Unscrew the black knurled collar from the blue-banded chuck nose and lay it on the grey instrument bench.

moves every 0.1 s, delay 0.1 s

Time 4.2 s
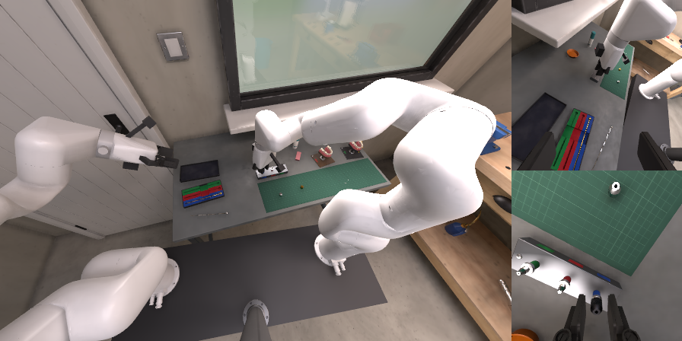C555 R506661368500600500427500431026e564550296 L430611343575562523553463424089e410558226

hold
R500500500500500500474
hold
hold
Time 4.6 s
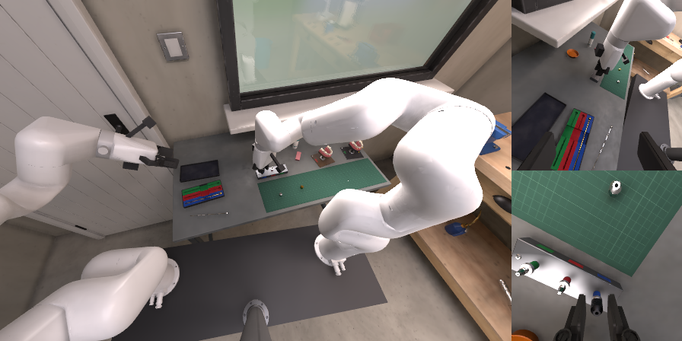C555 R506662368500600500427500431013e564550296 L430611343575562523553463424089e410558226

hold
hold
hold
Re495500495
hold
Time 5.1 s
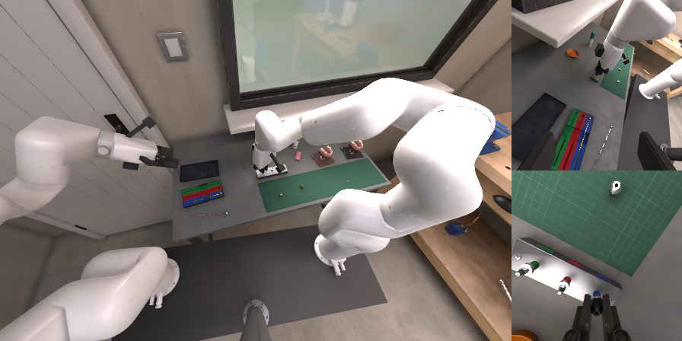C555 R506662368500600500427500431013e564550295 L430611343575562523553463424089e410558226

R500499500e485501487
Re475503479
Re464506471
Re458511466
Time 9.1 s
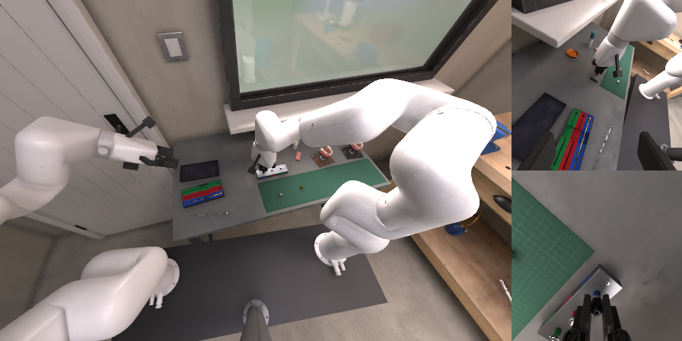C555 R506661368500600500407500537013e562550294 L430611343575562523553463424089e410558226

R500499500500441500500
R500499500500442500500
R500498500500456500500
R500499500499474499500
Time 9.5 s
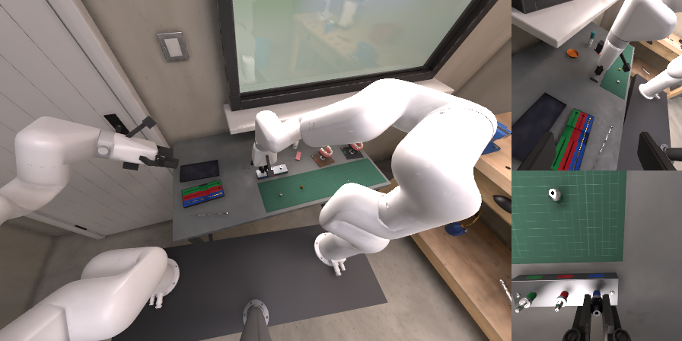C555 R506661368500600500408500460013e563550294 L430611343575562523553463424089e410558226

R503507497498487498500
R502505497498491499500e528502528
R501499499500491501500e538503529
R500496500501490502500e538503524
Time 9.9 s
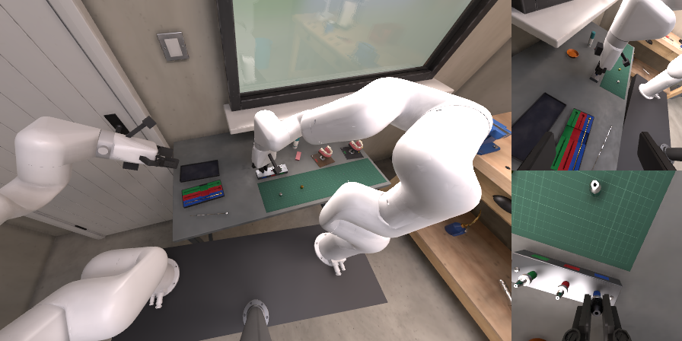C555 R506662368502600499418501443013e569550301 L430611343575562523553463424089e410558226

R500495500501490502500e526503514
R500495500500491500500e514503510
R500495500499492500500e513503510
R500495500499491500500e512503510
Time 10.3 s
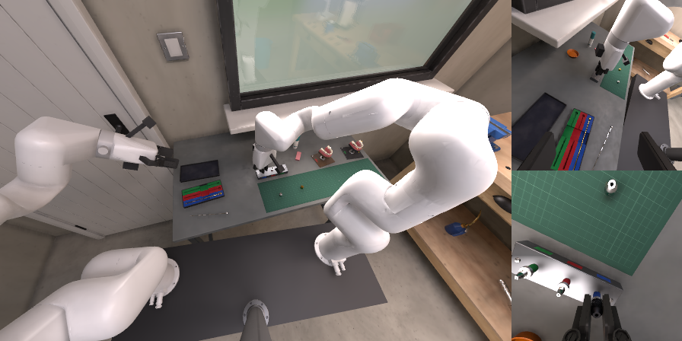C555 R506662368500600501428500431013e577551306 L430611343575562523553463424089e410558226

R500496500500491500500e512504510
R500495500500491500500e513504509
R500495500500492500500e512504509
Re508503506
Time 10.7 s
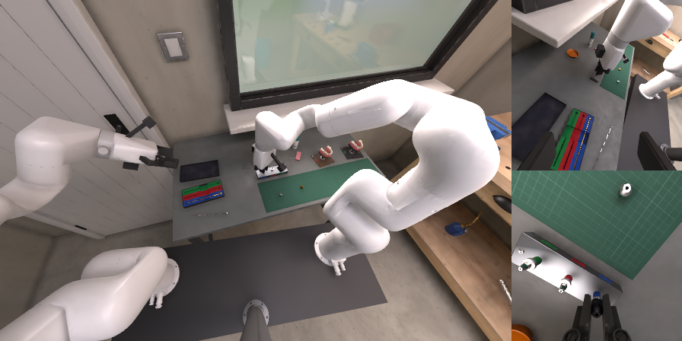C555 R506662368500600500436500423013e581552309 L430611343575562523553463424089e410558226

hold
hold
R500496500500500500510
hold
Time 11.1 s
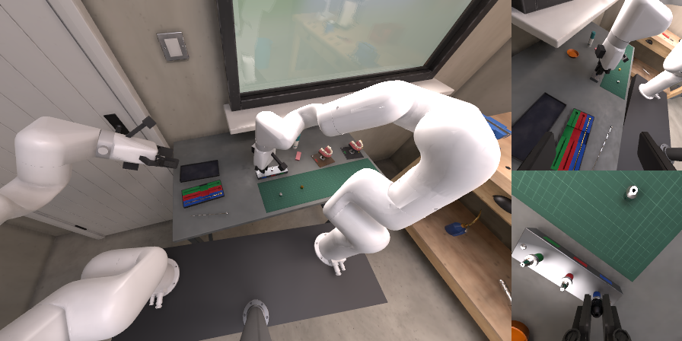C555 R506662368500600500438500422013e582553310 L430611343575562523553463424089e410558226

hold
R500500499499501499500
Re503502505
R500500500e518509517
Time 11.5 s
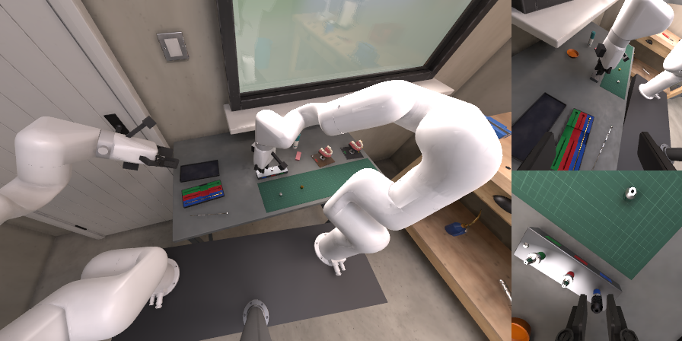C555 R506661368500600500438500422023e582553311 L430611343575562523553463424089e410558226

Re532519530
Re538527537
Re537533539
Re534539539
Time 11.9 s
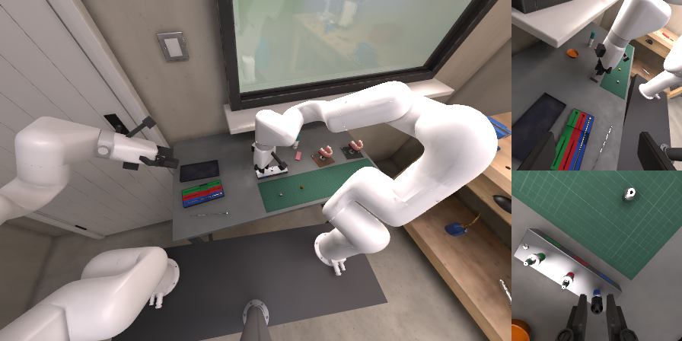C555 R506661368500600500437500422023e596562324 L430611343575562523553463424089e410558226

Re531545539
Re528550538
Re522554535
Re517558533
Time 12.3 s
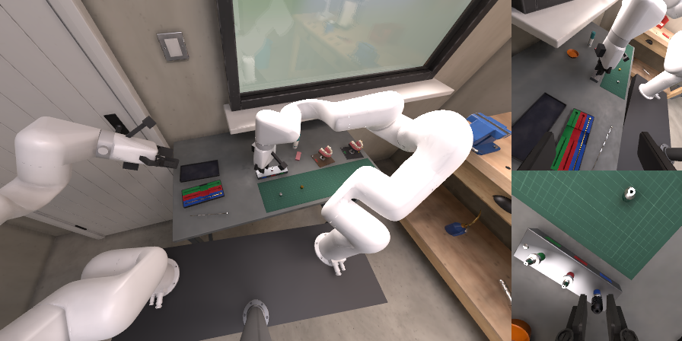C555 R506661368500600500437500422023e607581338 L430611343575562523553463424089e410558226

R500500500500516499500e509540522
R500500500500537499500e501510506
R499499499500553499500e496488496
R500500499500558500500e495481491
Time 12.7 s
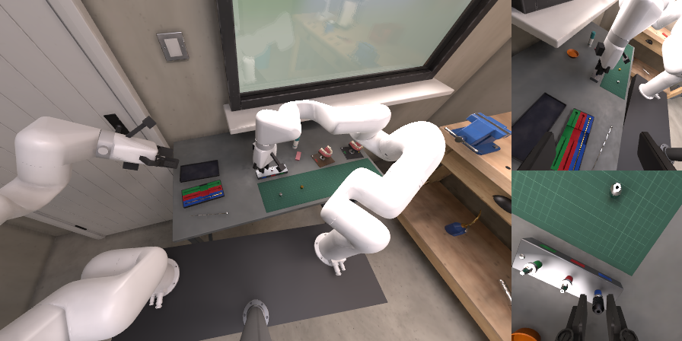C555 R506660368500600500416500445023e609589343 L430611343575562523553463424089e410558226

R501501500500560500500e496481490
R500501500500559500500e495481490
R500500500500559500500e494480489
R500500500500559500500e494480488
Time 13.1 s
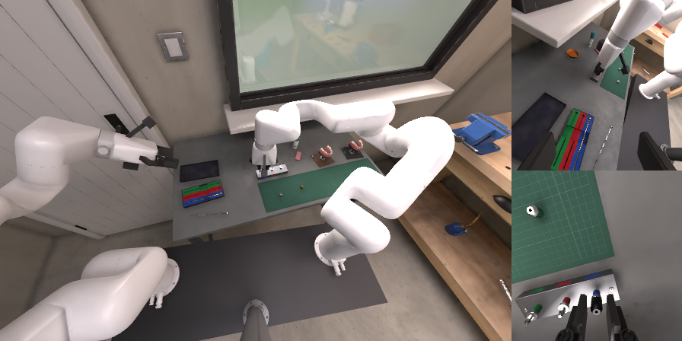C555 R506661368500600500402500522023e607582339 L430611343575562523553463424089e410558226

R501500500500559500500
R500500500500559500500
R500500500500559501500
R500501500500559501500
